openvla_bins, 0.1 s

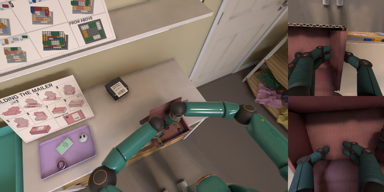R 166 178 898, 1 49 87, -91 36 -19, 32, tips 0 -25 145, 12 24 147, -12 24 147. L 58 244 857, 2 49 87, -91 36 -18, 19, tips 0 18 144, 12 -18 145, -12 -18 145. Base. Camera 891, -1 -49 -87

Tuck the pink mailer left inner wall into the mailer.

128 128 128 128 128 128 67 128 128 128 128 128 128 128 128 128 127 128 127 131 131 124 7 128 128 128 128 128 128 128 128 128 128 128 128
